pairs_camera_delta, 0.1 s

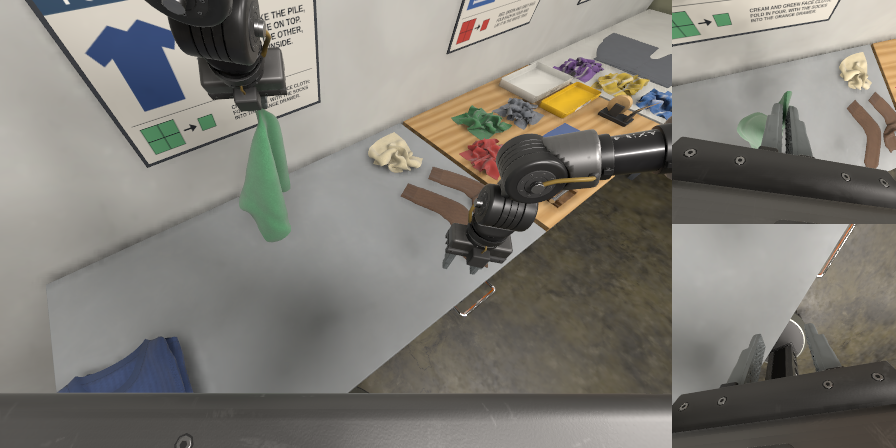R 282 94 644, 0 59 81, 97 19 -13, 50. L -136 -215 497, -8 -4 100, 99 -10 7, 6. Base. Head 0 54. Camera 1617, 0 -58 -81

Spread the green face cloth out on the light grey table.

R: position x=+2 y=+1 z=+0 rotation rx=+0.0 ry=-0.1 rz=+0.1 | L: position x=+3 y=+0 z=-1 rotation rx=+0.0 ry=+0.3 rz=+0.4 grip=+1 | base forward=+3 left=+0 turn_left=-4.8
